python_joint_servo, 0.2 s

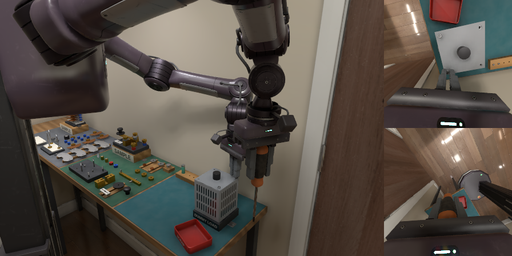R joints 116 53 -127 115 -69 7 -122, 431 -251 334, 0 0 -100, -100 -1 0, 29. L joints 54 4 -63 53 -83 -42 139, 515 9 173, 0 0 -100, -21 98 0, 8. Torso joints 945. Base. Camera 116 -721 647, 30 88 -36, 94 -33 -1
right.servo_j([2.018, 0.922, -2.222, 2.004, -1.198, 0.122, -2.136])
right.gripper.move(0.029)
left.servo_j([0.949, 0.068, -1.095, 0.918, -1.455, -0.729, 2.433])
left.gripper.move(0.008)
torso.move(0.945)
base.move(0.000, 0.000, 0.000)

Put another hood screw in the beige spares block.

right.servo_j([2.019, 0.922, -2.221, 2.005, -1.199, 0.122, -2.135])
right.gripper.move(0.000)
left.servo_j([1.059, 0.113, -1.275, 1.012, -1.464, -0.553, 2.575])
left.gripper.move(0.000)
